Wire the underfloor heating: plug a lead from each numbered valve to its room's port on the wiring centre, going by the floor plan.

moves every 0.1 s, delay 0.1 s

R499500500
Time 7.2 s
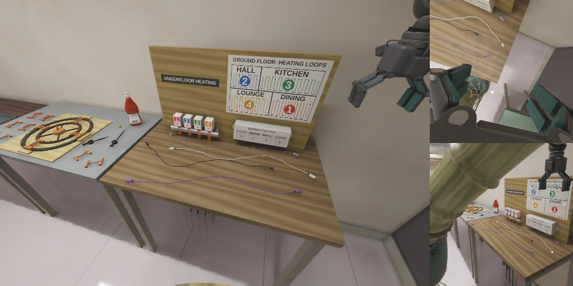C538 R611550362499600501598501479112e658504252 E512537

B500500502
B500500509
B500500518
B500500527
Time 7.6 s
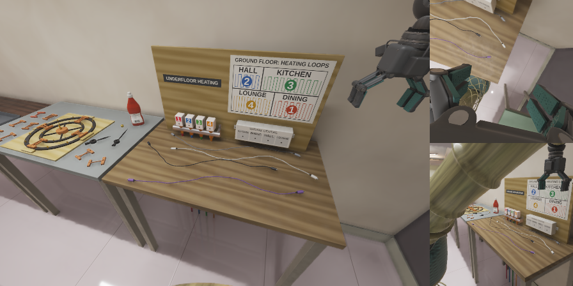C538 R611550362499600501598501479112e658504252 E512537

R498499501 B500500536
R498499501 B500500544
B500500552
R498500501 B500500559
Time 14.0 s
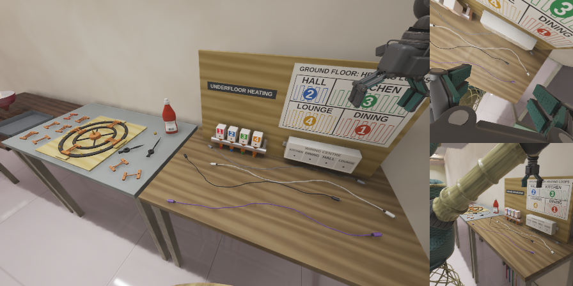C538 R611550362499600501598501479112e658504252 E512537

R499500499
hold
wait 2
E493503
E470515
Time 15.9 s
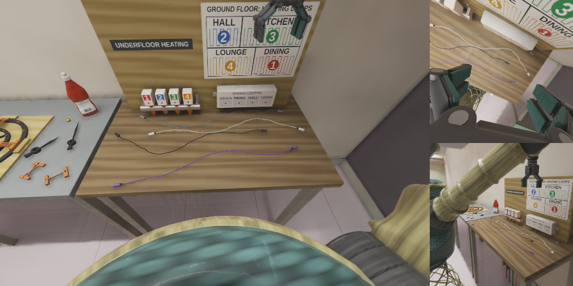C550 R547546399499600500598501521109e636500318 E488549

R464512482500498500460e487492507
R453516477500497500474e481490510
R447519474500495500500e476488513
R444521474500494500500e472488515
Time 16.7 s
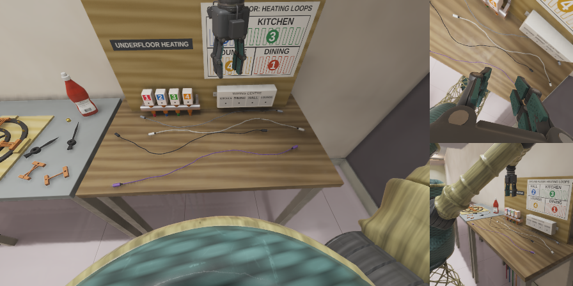C550 R507561380500600501593500536050e616491328 E488549

R445524478499489501500e458494522
R445525478500488500500e456496521
R446525479500488500500e454498521
R445525480500488501500e452499521
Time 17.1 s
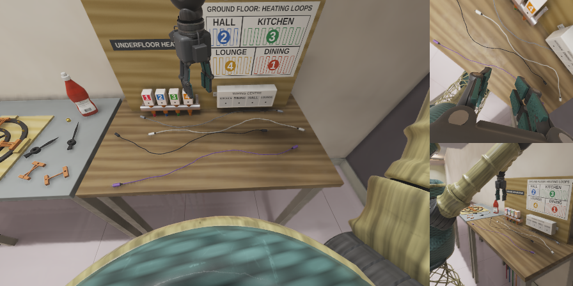C550 R480573369501600500585499553050e592487339 E488549

R445526481500489501500e450501520
R445527481500490501500e447504519
R445528481500490501500e445506518
R445528481500491501500e443508516
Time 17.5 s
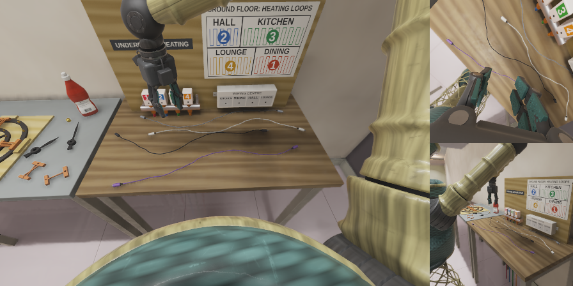C550 R460583362501600500577499564050e575488345 E488549

R444529483500492501500e442510514
R445529484500493501500e442512511
R450527486500496501500e447513508
R457524487500497501500e454512506
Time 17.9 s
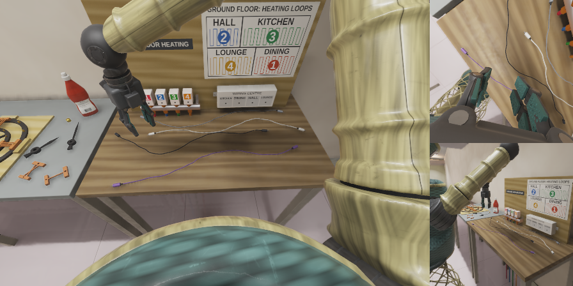C550 R437596355501600500569500572050e550491351 E488549

R468517491e466509503
R479512495e478507502
R490506497
R496501499
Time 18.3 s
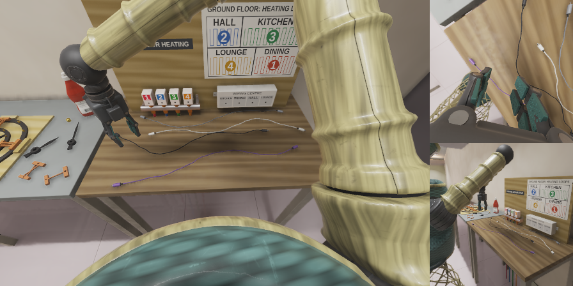C550 R425603351500600500568500573050e534496353 E488549

hold
hold
R496508492
R492517482500499500500
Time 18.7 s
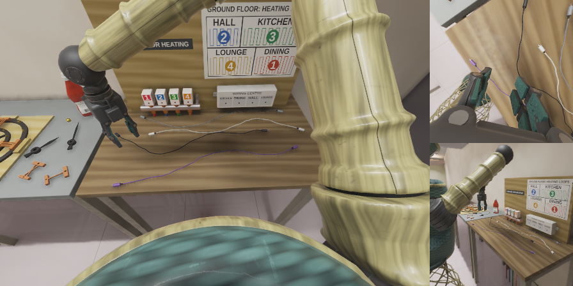C550 R424603351500600500568500573050e534496353 E488549

R487526473500492500500e477509502
R484531470500483500500e474516505
R486531472500474500500e477522509
R489527477500468500500e482524511
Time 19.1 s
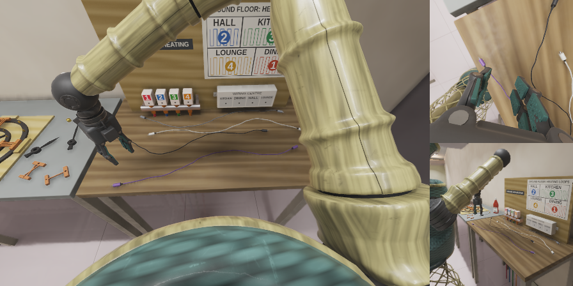C550 R418616339500600500549500587050e522502355 E488549

R492525482500464500500e487526513
R493524485500463500500e489526513
R494522488499466500500e492525512
R496521491499471500500e493522510
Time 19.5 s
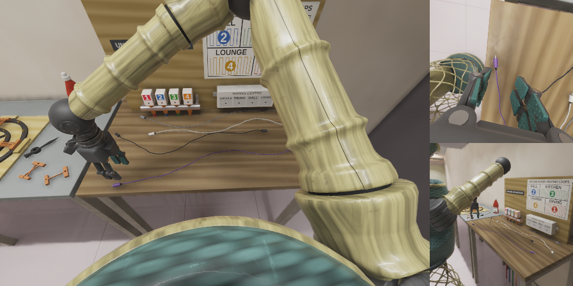C550 R415626332500600500504500600050e518511359 E488549

R498519494500480501500e494517507
R499516496500489501500e495511504
R499509498500496500500e497506502
R500503500500499500500
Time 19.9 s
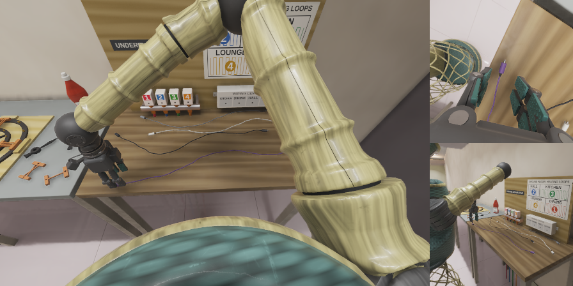C550 R414633330500600500478500597050e515518362 E488549

hold
hold
R499500500500500500478
R499502499
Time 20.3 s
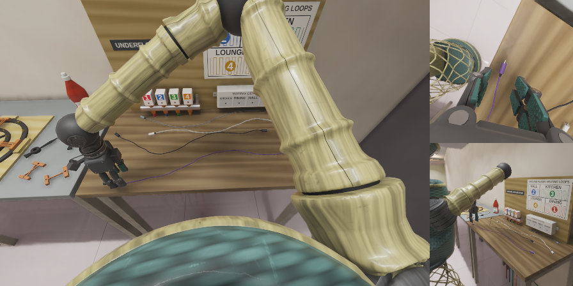C550 R414633330499600500477500597048e515519362 E488549

R499504499
R500505499500501500500
R500505499
R499505499
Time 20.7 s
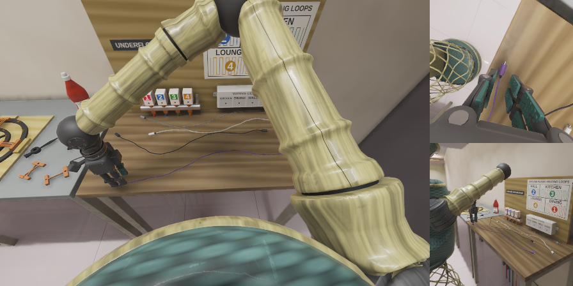C550 R413636330500600500478500598028e513519362 E488549

R499506499
R500506499500501500500
R500505499
R500505499
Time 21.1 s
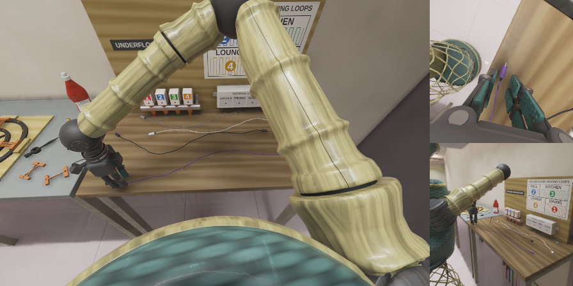C550 R413638330499600500479500598028e512520362 E488549

R499506499
R499506499
R500505499e498504501
R500505500e499505502
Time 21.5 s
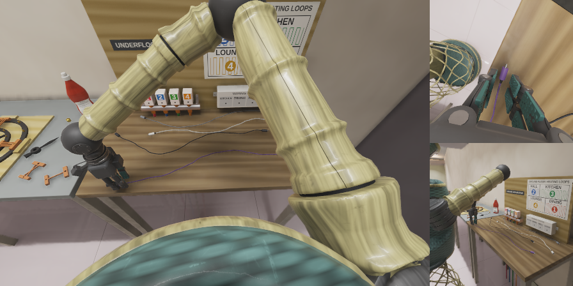C550 R413640329500600500479500598028e511522362 E488549

R500506500e498504501
R500506499500501500500e497503500
R500505499e497503500
R500505500e498503501
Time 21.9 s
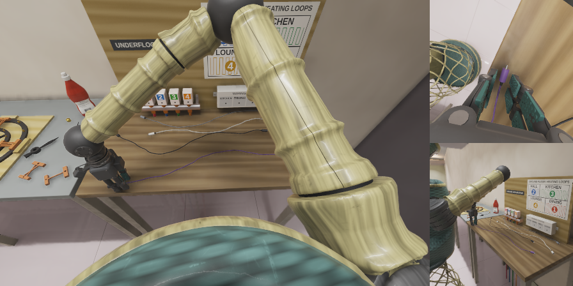C550 R413643329500600500480500598028e510523363 E488549

R500500500
hold
hold
hold
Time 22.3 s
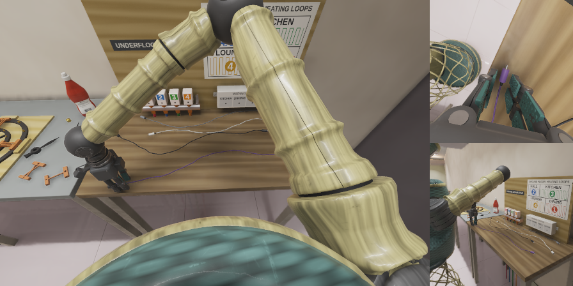C550 R413643329499600500480500598028e510523363 E488549

hold
hold
R500500500500500500472
hold
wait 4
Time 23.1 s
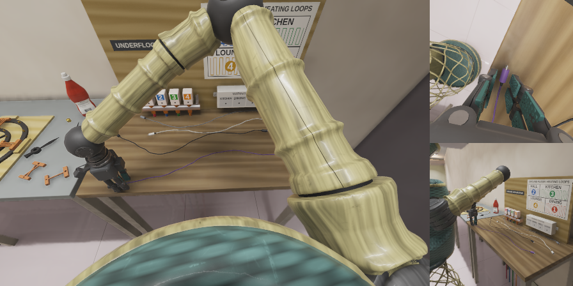C550 R413643329499600500480500598014e510523363 E488549

hold
hold
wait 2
R504490504
R508480510500503500500
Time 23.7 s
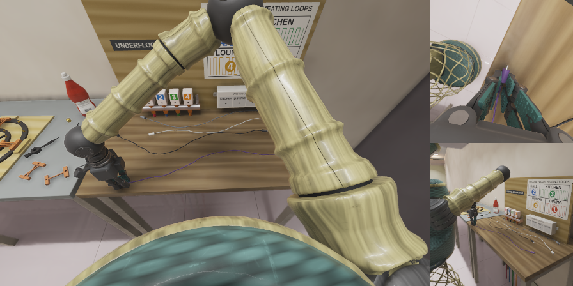C550 R413643329500600500480500598011e512522362 E488549

R516475520500511500500e526484501
R524477530500518500500e534483502
R528480535500523500500e537483501
R529483536500527499500e535484500
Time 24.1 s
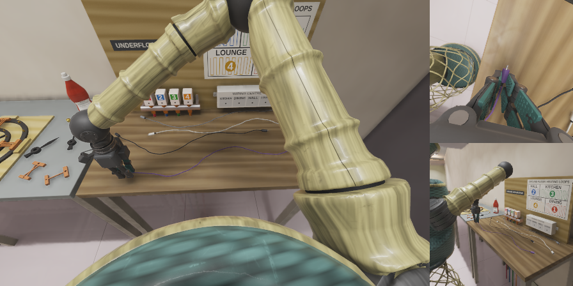C550 R420634337499600500495500600011e521516363 E488549

R528486535500528499500e532485499
R527488536501528500500e530486498
R528489537501528500500e529488497
R528490537500529500500e528489496
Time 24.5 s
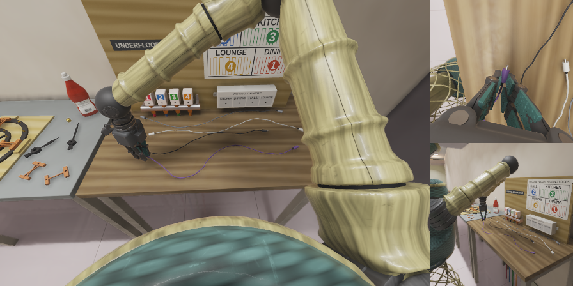C550 R434627355499600500540500592011e539509362 E488549

R528491536500529499500e525489496
R527492536500528499500e523490496
R527492538501528500500e523491495
R528493538501528500500e522493496
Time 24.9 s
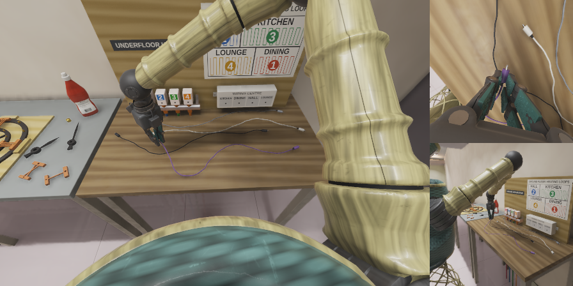C550 R444623369500600500571500570011e548506361 E488549

R528494538500528500500e520494496
R527494540500527499500e518495496
R528495541501526499500e516498498
R528495543501524500500
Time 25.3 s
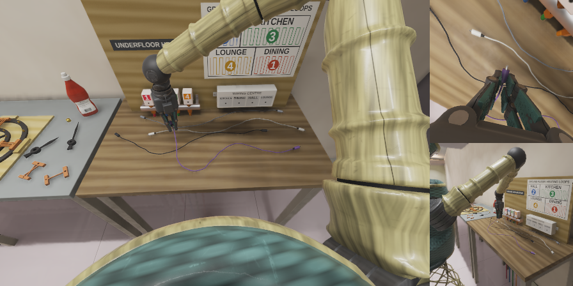C550 R458620388500600500595500531011e559503359 E488549

R525497541501519500500
R520499538500514500500
R513500531500507499500e506508504
R508501522501502499500e503509505
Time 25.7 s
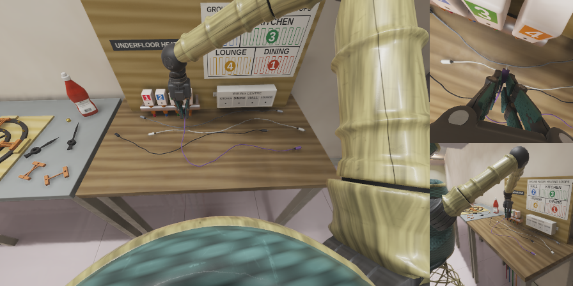C550 R468619405499600500600501505011e564505360 E488549

R503502511e501505503
R500500503e500501501
Re499499499
hold
